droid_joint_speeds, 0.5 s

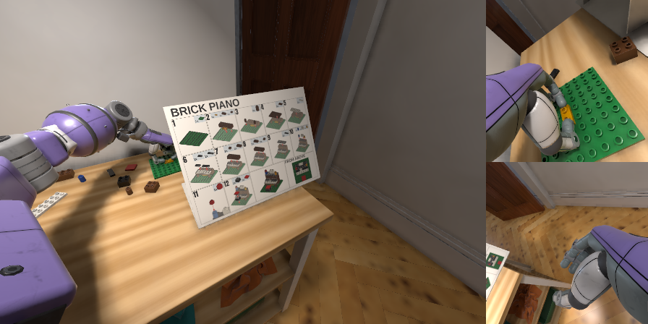R joints 108 74 -37 91 -70 91 -118, 506 -316 271, -14 82 -56, 86 -19 -48, 37, tips 15 21 124, 24 73 125, 6 72 125, -10 40 66. L joints 84 77 -46 51 115 -66 -60, 501 599 7, 0 -2 -100, -92 39 -1, 12, tips 17 -29 106, 18 -65 107, 6 -45 63, -10 -43 56. Torso joints 259. Base. Head 35 35. Camera 200 49 398, 67 47 -57, 57 -82 0

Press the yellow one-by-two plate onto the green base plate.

[-0.01, 0.01, 0.00, 0.00, 0.01, 0.00, -0.01, 0.62, 0.000, 0.000, 0.000, 0.000, 0.000, 0.000, 0.000, 0.000, 0.000, 0.000, 0.000, 0.000, 0.00, 0.07, 0.02, 0.09, 0.00, 0.00, 0.06, 0.82, -0.002, 0.018, 0.004, -0.002, -0.021, 0.002, 0.000, 0.001, 0.003, 0.000, 0.001, 0.003, 0.000, 0.000, 0.000, 0.000, 0.00, 0.00]
